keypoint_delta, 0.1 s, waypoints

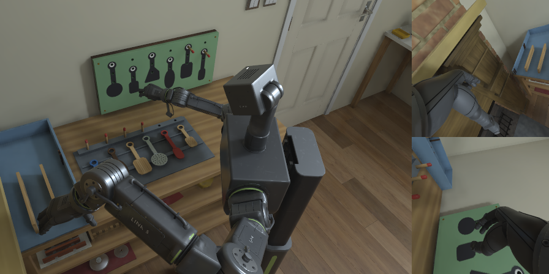R -172 1065 1277, -43 67 61, -87 -49 -8, 24, tips 12 21 104, 20 58 106, 5 57 106, -8 34 55, -18 33 50. L -231 730 418, 0 100 0, 100 0 2, 81, tips 13 10 103, 18 -89 104, 3 -90 105, -11 -90 102, -24 -88 86. Base. Camera 1276, 7 71 70, 99 -10 0

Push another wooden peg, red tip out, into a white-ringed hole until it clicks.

R489510502521531461526542473t501501500i499499499m500500500r500499500l500500500 L501500500 B500500500
